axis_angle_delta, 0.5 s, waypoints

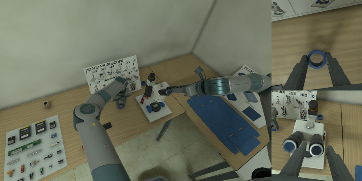R 592 -149 332, 63 12 -77, 18 -98 0, 50. L 742 160 39, 1 0 -100, 16 -99 0, 43. Base. Camera 190 273 909, 59 -24 -77, -28 -96 8

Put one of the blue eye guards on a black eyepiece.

right position: 2.8 -4.9 6.1; rotation: -0.19 0.98 0.00 32.0
left position: -1.9 -1.3 13.6; rotation: 0.40 -0.87 -0.29 8.8; gripper: 3.3
base: 0.0 0.0 0.0
